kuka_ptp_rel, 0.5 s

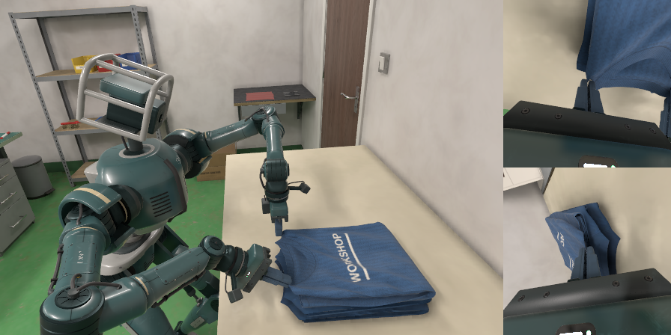R joints 99 51 -112 128 -156 51 -6, 506 -111 868, 78 34 -53, -48 -21 -85, 2. L joints 111 23 -106 99 -72 81 -86, 440 60 879, 1 2 -100, 38 -92 -1, 2. Torso joints 257. Base. Camera 654 -660 1467, -33 83 -44, 94 35 -6

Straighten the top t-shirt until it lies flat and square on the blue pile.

R: PTP_REL {A1 -0.19, A2 -0.45, A3 0.18, A4 0.07, A5 -0.12, A6 0.49, A7 0.30}
R: GRIP(0.0)
L: PTP_REL {A1 -0.63, A2 0.61, A3 -0.48, A4 1.16, A5 -0.93, A6 -0.77, A7 0.53}
L: GRIP(0.0)
